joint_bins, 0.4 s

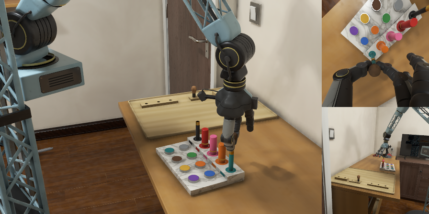R joints 60 43 -2 104 12 35 -98, 399 -564 131, 8 6 -100, 89 44 10, 7, tips 0 -20 174, 30 94 176, 0 10 177, -30 94 176. Torso joints 610. Camera -374 -1220 690, 56 72 -41, 78 -63 -4

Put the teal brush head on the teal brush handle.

130 129 130 128 129 127 126 0 128 128 128 128 128 128 128 128 128 128 128 128 128
